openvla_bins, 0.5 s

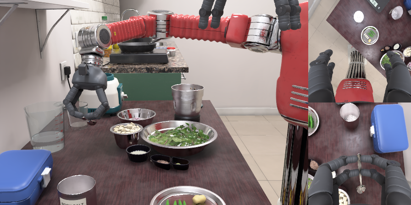R -187 49 832, -8 98 -16, -100 -8 4, 4, tips 18 -10 130, 18 9 130, -18 9 130, -18 -8 130. L 154 -136 514, 1 96 27, -69 -18 70, 126, tips 18 74 147, 18 -74 147, -18 -74 147, -18 74 147. Camera 406, -1 -96 -26

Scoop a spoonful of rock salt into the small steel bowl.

129 136 45 79 127 134 0 128 128 128 128 128 128 128 128 128 128 128 128 128 128 128 128 128 128 255 128 128 128 128 128 128 128 128 128 128 128 128
